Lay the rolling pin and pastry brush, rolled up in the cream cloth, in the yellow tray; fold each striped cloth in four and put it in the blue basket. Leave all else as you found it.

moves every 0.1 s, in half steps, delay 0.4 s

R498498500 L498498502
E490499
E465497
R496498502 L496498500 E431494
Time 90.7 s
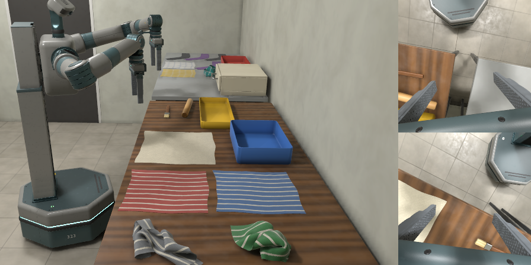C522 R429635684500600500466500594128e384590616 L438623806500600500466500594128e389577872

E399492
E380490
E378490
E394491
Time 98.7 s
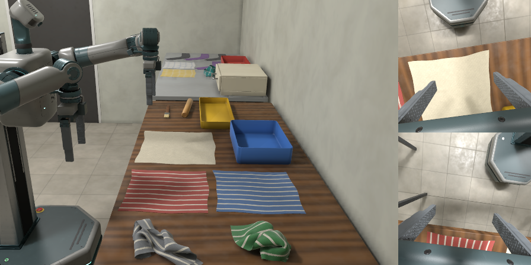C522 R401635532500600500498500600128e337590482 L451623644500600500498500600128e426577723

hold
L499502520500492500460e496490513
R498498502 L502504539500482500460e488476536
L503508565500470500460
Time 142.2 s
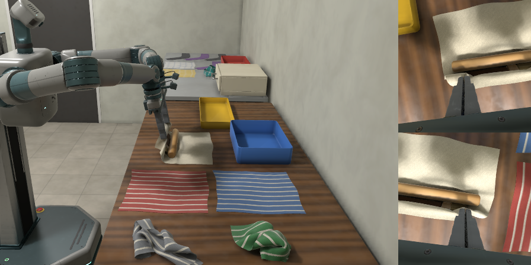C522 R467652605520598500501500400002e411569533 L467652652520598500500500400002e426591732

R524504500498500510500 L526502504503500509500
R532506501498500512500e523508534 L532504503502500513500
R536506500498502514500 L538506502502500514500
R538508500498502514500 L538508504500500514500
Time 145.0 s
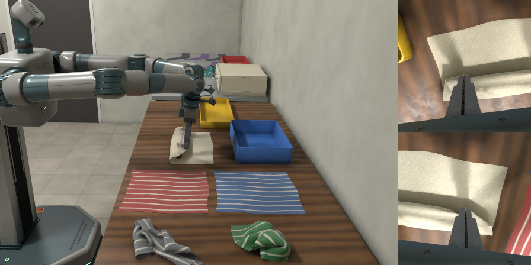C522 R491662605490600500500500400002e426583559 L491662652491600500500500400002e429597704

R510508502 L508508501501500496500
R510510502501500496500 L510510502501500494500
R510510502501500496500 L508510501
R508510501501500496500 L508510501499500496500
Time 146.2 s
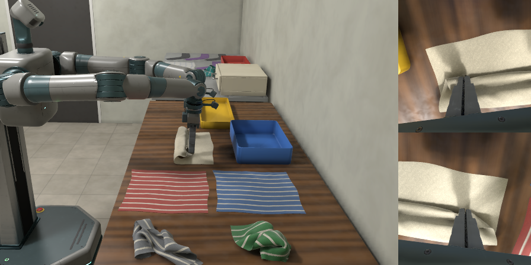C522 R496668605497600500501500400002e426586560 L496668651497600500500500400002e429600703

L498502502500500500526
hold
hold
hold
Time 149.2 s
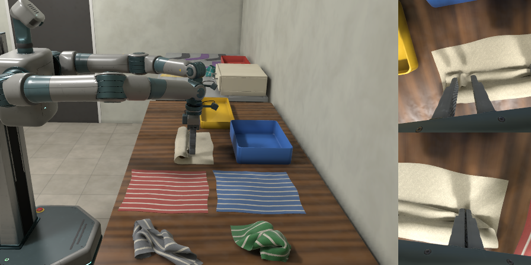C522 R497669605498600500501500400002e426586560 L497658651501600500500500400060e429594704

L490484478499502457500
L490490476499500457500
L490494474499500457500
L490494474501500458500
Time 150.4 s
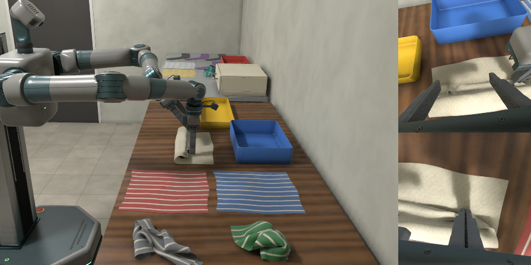C522 R496669605498600500501500400002e426587560 L494651641567574500501500400109e428590722

L492498476501500458500
L490504476501500458500e505534458
Re505508509 L490514478500500462500e503526456
L491522482499502469500e503512458
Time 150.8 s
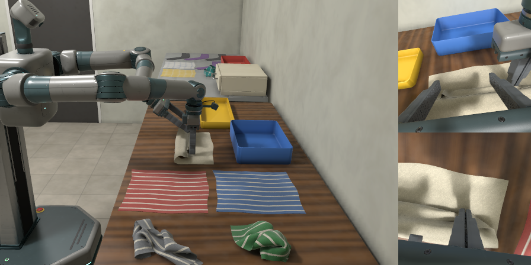C522 R497669605498600500501500400002e426587560 L493650636583556500500500400109e428593719

L494520489499500480500e502506466
Re503502509
hold
L500498502500500500500
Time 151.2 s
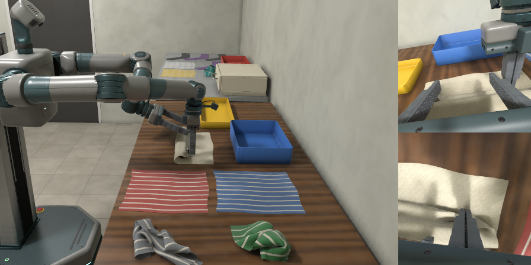C522 R497669605498600500501500400002e426587560 L492652633593536500500500400109e429598712

L498498502
hold
L498500502
L498504502e500500498
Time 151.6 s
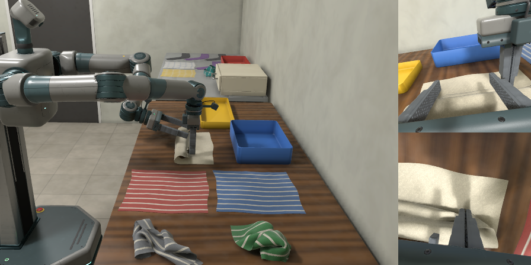C522 R497669605498600500501500400002e426586560 L491654632595532500500500400109e429597709

L498508502e500490490
L498508502e500488488
L498510502e500490488
L500510502e500494490
L500510502e499502492
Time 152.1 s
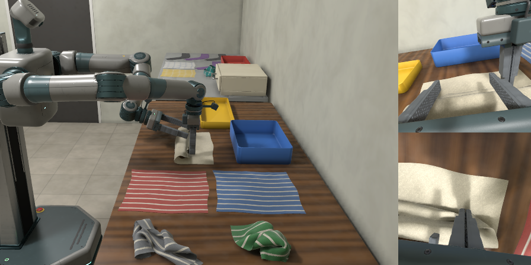C522 R497669605498600500501500400002e426586560 L491655632595532500500500400109e429597709

L498512502e500512498
L498508502e500510498
L498508502e501512496
L498512502
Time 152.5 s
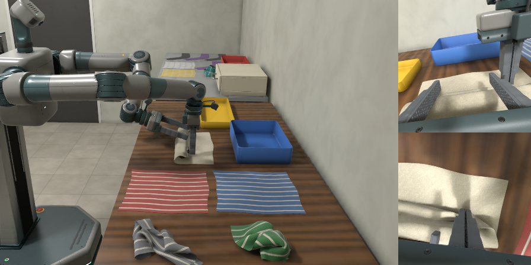C522 R496669605498600500501500400002e426586560 L491657632595532500500500400109e429595707

L498512502
hold
L498504502
hold
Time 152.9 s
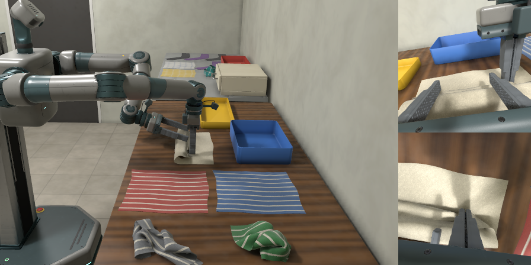C522 R496669605498600500501500400002e426586560 L491659632595532500500500400109e429597706

hold
hold
hold
hold
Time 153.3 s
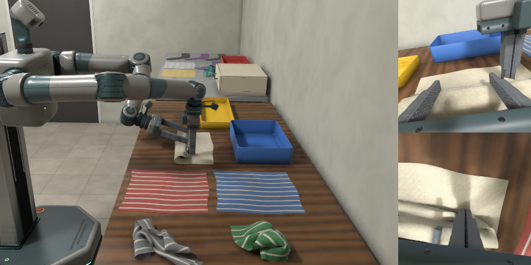C522 R497669605498600500501500400002e426586560 L491660632595532500500500400109e429598706

L500496500
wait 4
R498498502500500500524
hold
hold
hold
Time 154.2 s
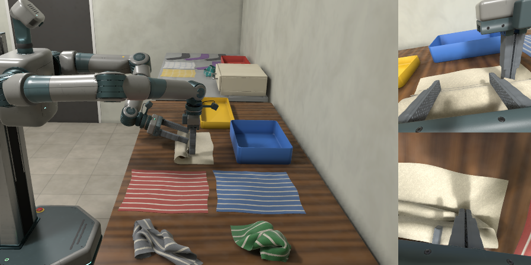C522 R497669605498600500501500400002e426586560 L492660632595532500500500400109e429598706

R498496502
R498494502
R498488502
R502476502
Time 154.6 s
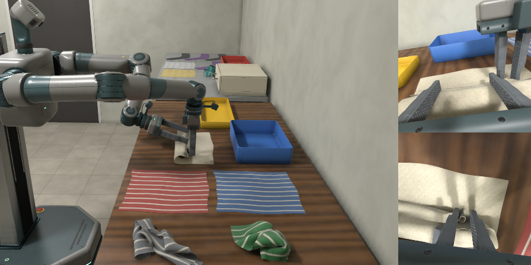C522 R497669605498600500501500400026e426586560 L492660632595532500500500400109e429598706

R504460501
R505444497
R503444494
R501460496
hold
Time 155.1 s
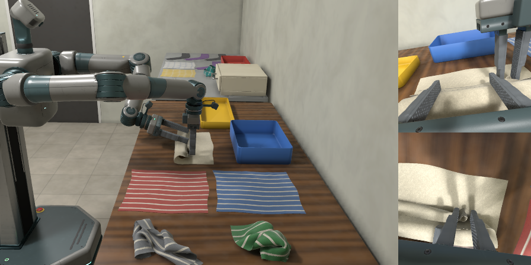C522 R497667605498600500501500400026e426585561 L492660632595532500500500400109e429598706

hold
hold
R497480491500500498519
R495462481 L498498502
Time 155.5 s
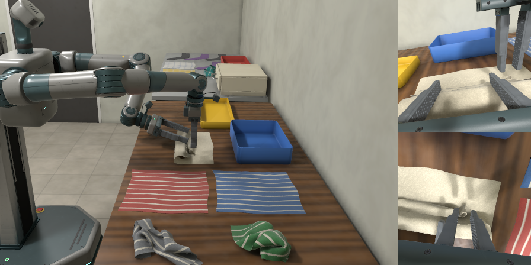C522 R498659604498600500501500400026e426582561 L492660632595532500500500400109e429598706

R495438461
R494428442501500496500
R495432422
R495444410
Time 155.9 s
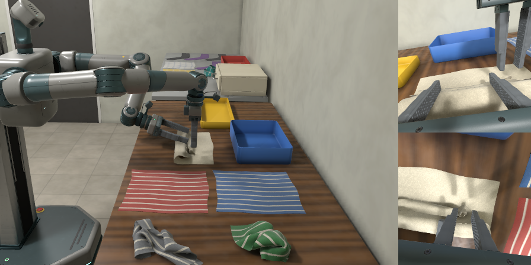C522 R498658604498600500501500400045e425581559 L492660632595532500500500400109e429598706

R495460400
R493470397
R493476408
R494482426
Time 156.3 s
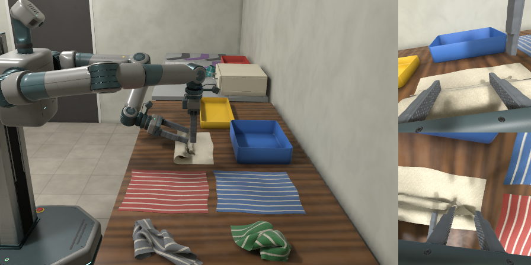C522 R497647594500600500501500400045e421575551 L492660632595532500500500400109e429598706

R496488455
hold
R497496495
hold
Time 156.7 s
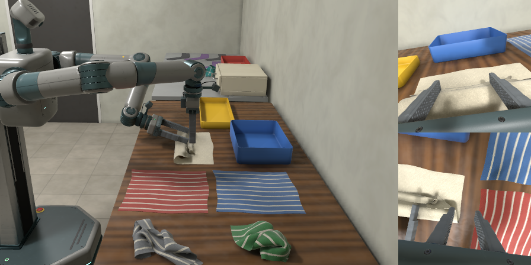C522 R496643578500600500501500400045e417574542 L492660632595532500500500400109e429598706

hold
hold
hold
L498500502
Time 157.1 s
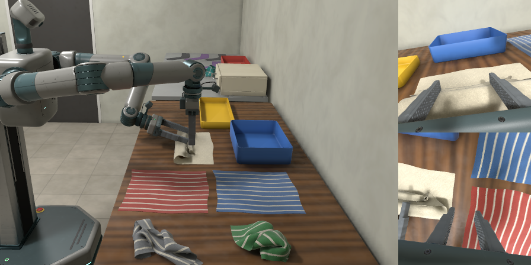C522 R496642573500600500501500400045e417574541 L492660632595532500500500400109e429598706

hold
L498502502
hold
hold
L498502502
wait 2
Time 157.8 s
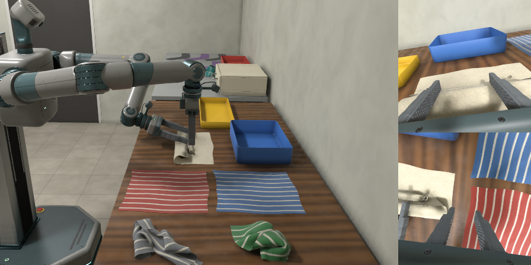C522 R496642573500600500501500400045e417574541 L492660632595532500500500400109e429598706

L502504502
L506504501
L508504501
L510504502
L510504502
L510504502
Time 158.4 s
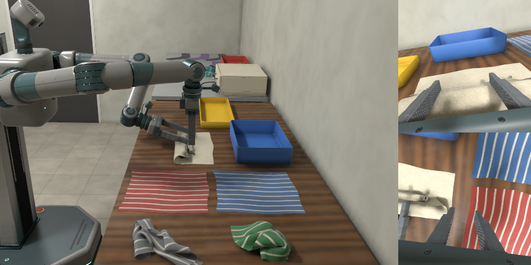C522 R496642573500600500501500400045e417574541 L492661632595532500500500400109e429598706

L510502502
L508502501
L510502502
L510502502
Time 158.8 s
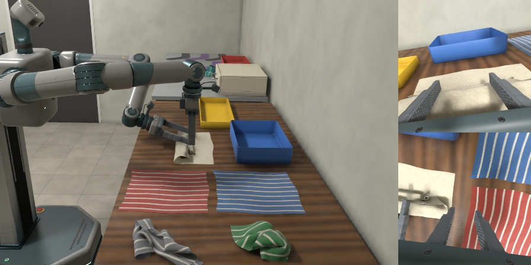C522 R496642573500600500501500400045e417574541 L494661632595532500500500400109e429599706

L510504502
L510502502
L510502502
L510502502
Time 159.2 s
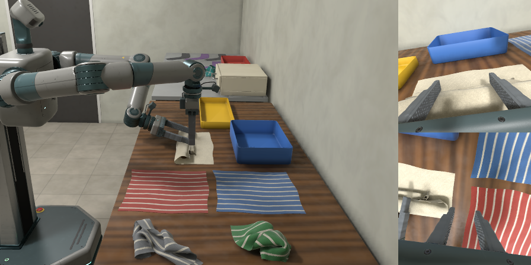C522 R496642573500600500501500400045e417574541 L496661632595532500500500400109e429599706

L510502504
L510502504
L510502504
L510504502
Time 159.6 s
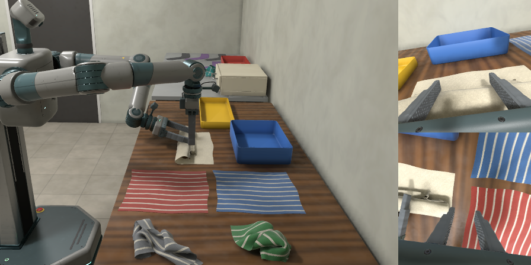C522 R496642573500600500501500400045e417574541 L498661632595532500500500400109e429599706

L510502502
L510502502
L510502502
L510502502
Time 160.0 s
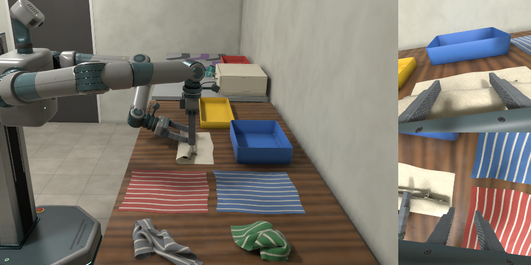C522 R496642573500600500501500400045e417574541 L500662632595532500500500400109e429600706

L510502502
L510502502
L510502502
L510502504
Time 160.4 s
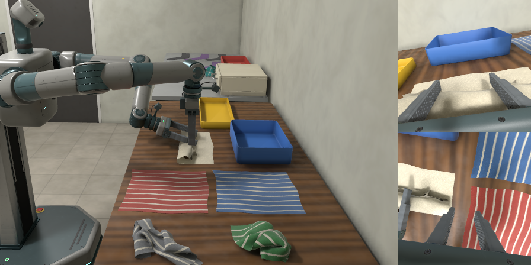C522 R496642573500600500501500400045e417574541 L502662632595532500500500400109e429600706

L510502504
L510502502
L510502502
L510502502
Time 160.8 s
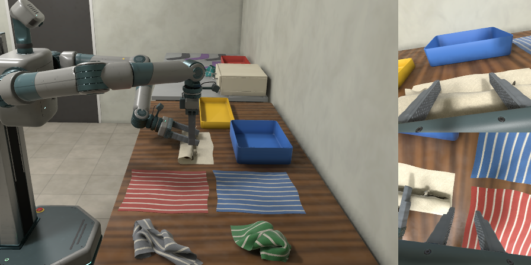C522 R496642573500600500501500400045e417574541 L504662632595532500500500400109e429601706

L510502502
L510502502
L510502502
L510502502
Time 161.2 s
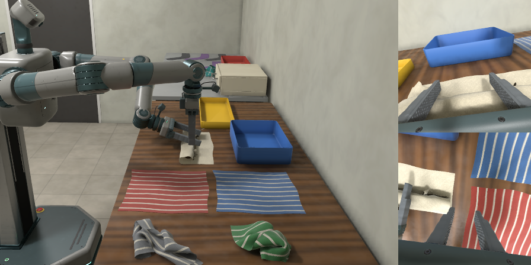C522 R496642573500600500501500400045e417574541 L506663632595532500500500400109e429601706

L510502502
L510502502
L510502502
L510502502
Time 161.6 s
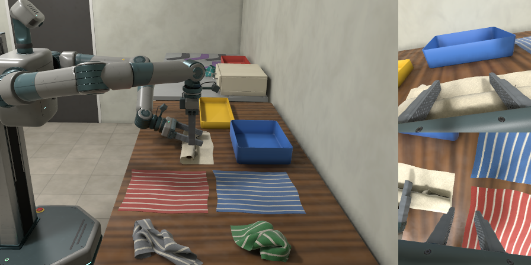C522 R496642573500600500501500400045e417574541 L508663632595532500500500400109e429602706

hold
hold
hold
hold
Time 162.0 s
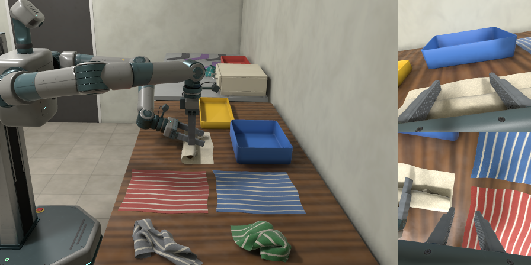C522 R496642573500600500501500400045e417574541 L510663632595532500500500400109e429602706

L502500502
L506502503
L508502503
L510502504
L510500502
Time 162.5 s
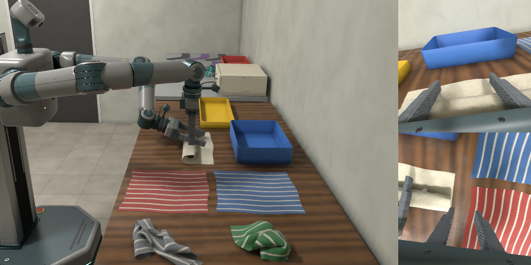C522 R496642573500600500501500400045e417574541 L510663632595532500500499400109e429602706

L510500502
L510500502
L510502502
L510502502
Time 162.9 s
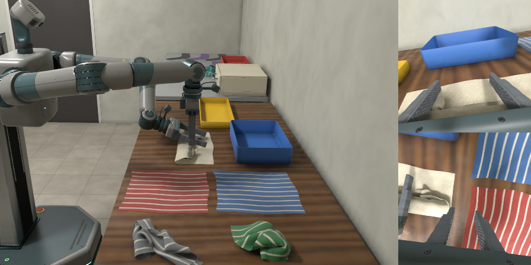C522 R496642573500600500501500400045e417574541 L512664632595532500500500400109e429603705

L510500502
L510500502
L510500502
L510502502
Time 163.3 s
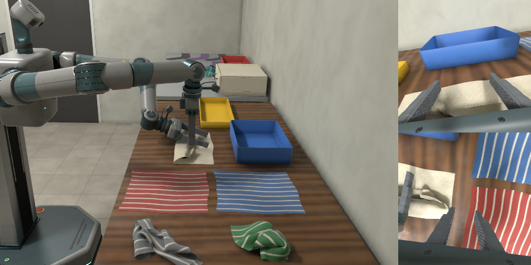C522 R496642573500600500501500400045e417574541 L514665632595532500500500400109e429604705

L510500504
L510500504
L510502504
L510502502
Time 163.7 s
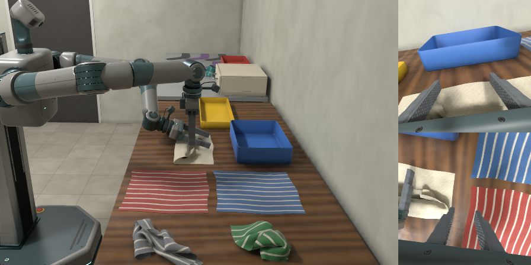C522 R496642573500600500501500400045e417574541 L516665632595532500500500400109e429605704

L510504502
L510502502
L510502502
L510502502
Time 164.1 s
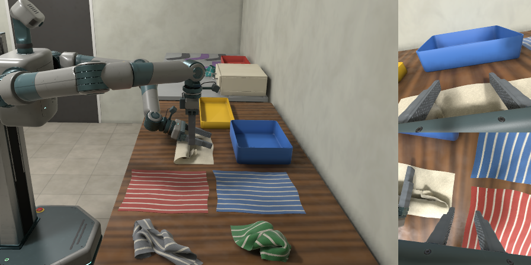C522 R496642573500600500501500400045e417574541 L518665632595532500500500400109e429605704

L510502502
L512502502
L510504502
L510504504
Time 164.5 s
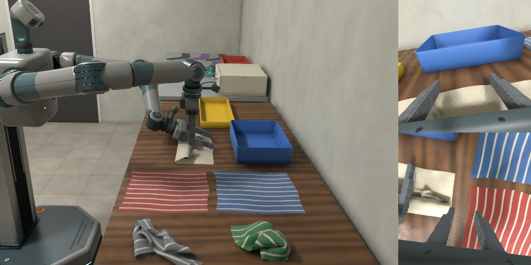C522 R496642573500600500501500400045e417574541 L520666632594533500500500400109e429605703

L510502504
L510502502
L510502502
L510502502
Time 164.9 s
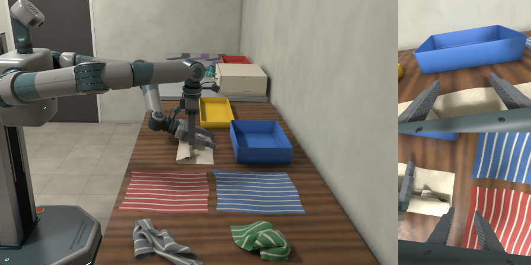C522 R496642573500600500501500400045e417574541 L522666632594533500500500400109e429606703

L510502502
L512502502
L512502502
L512502502
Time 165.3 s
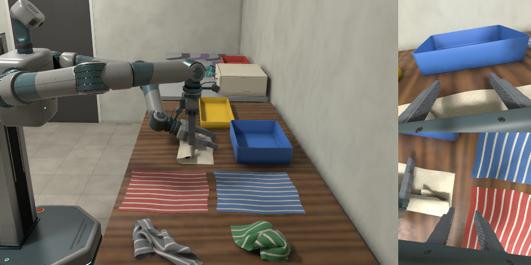C522 R496642573500600500501500400045e417574541 L523666632594533500500500400109e429606702

L512502502
L510502502
L510500502
L508500501
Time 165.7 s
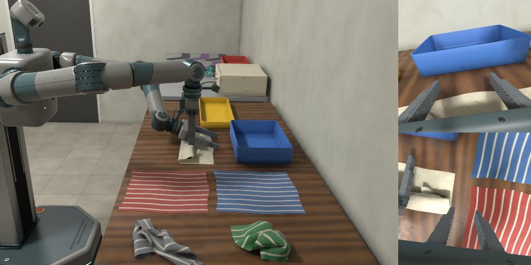C522 R496642573500600500501500400045e417574541 L525666632594534500500500400109e429607702

hold
hold
hold
L494484501
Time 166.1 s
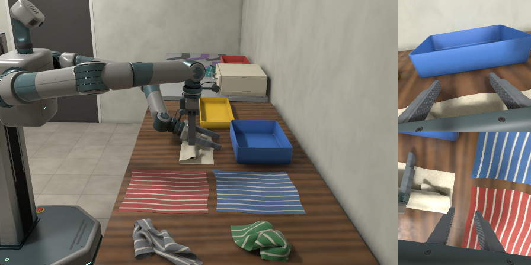C522 R496642573500600500501500400045e417574541 L527667632594533500500500400109e429608701

L489470502
L479452503
L465442502
L449446501
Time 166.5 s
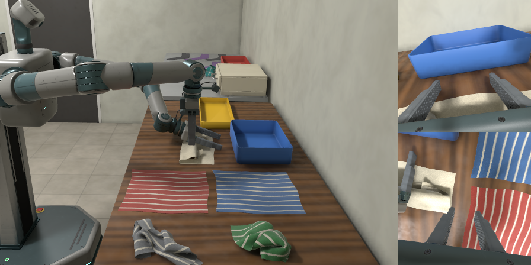C522 R496642573500600500501500400045e417574541 L528667632595533500500500400109e429608701

L437454499e503466517
L431466500e499472518
L427474500e499472516
L425482501
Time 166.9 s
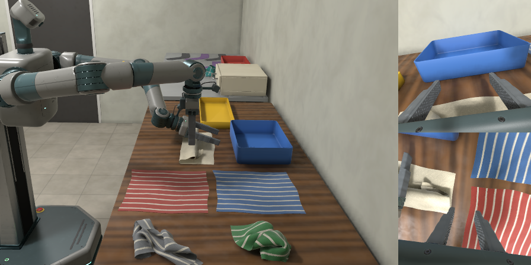C522 R496642573500600500501500400045e416574541 L523659632595532500500500400109e429602704

L425490501
L433498503
L447504501
L465504502
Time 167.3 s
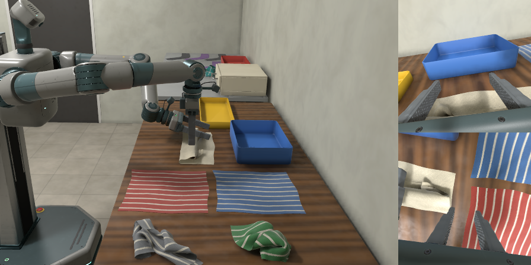C522 R496642573500600500501500400045e417574541 L512654632595532500500500400109e429597707

hold
hold
hold
hold
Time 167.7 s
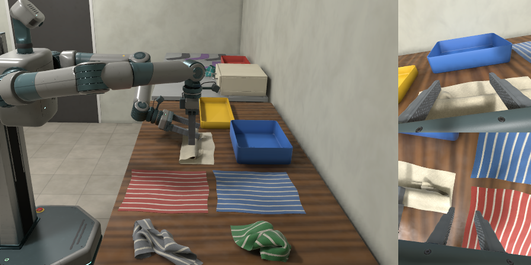C522 R496642573500600500501500400045e417574541 L502655632595532500500500400109e429597709

L498508500
L498518500
L498522502
L498520502e501512492
L495514503
L496508501
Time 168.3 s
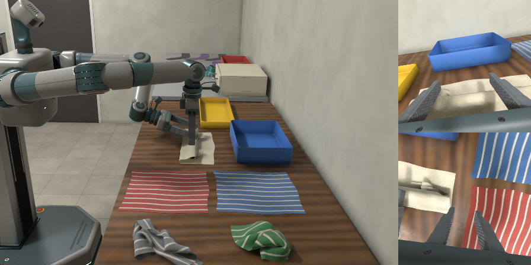C522 R496642573500600500501500400045e417574541 L502655632595532500500500400109e429598709

hold
hold
hold
hold
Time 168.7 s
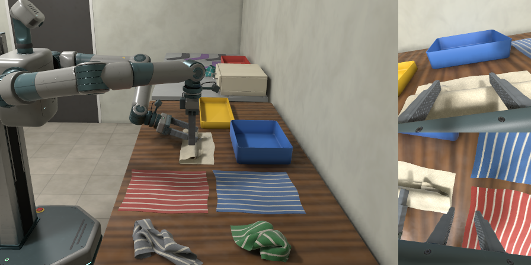C522 R496642573500600500501500400045e417574541 L502659632595532500500500400109e429600708

L500500502
L500502502
hold
L498500502
L498500502
hold
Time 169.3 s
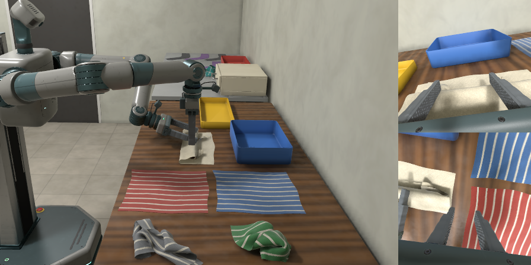C522 R496642573500600500501500400045e417574541 L502660632595532500500500400109e429600708

L498502502
hold
L502502502
L506502503
L508504503
L510504502
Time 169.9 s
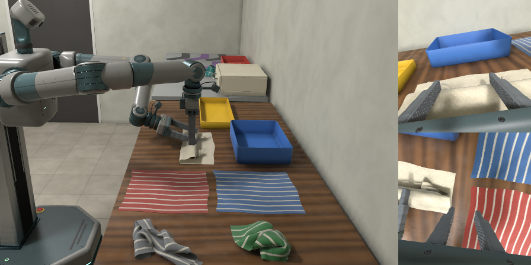C522 R496642573500600500501500400045e417574541 L502660632595532500500500400109e429600708

L510502502
L510502502
L510502502
L510502502
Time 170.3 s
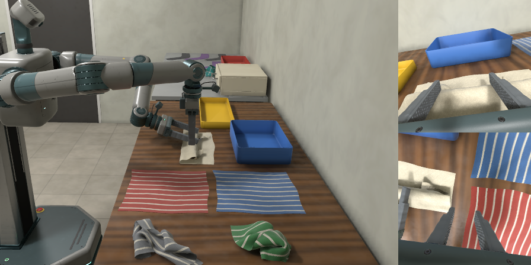C522 R496642573500600500501500400045e417574541 L503660632595532500500500400109e429601707

L510504502
L510502502
L510502502
L510504502
